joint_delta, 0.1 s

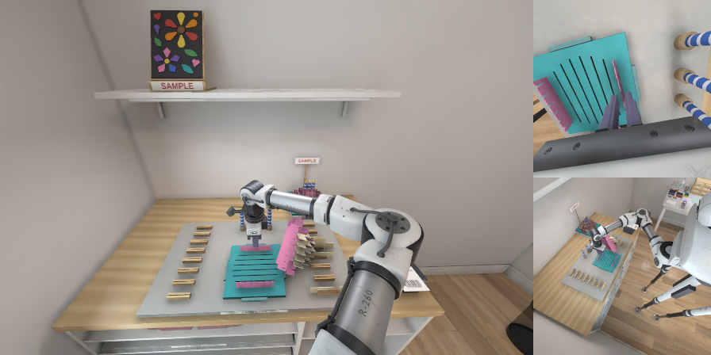R joints 50 101 -96 106 -81 82 -35, 729 21 79, 0 -1 -100, 100 0 0, 12. Torso joints 643. Base. Camera 261 -3 620, 87 -3 -49, -4 -100 0

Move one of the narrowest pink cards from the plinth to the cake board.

R499496494501494495501500 B500500500
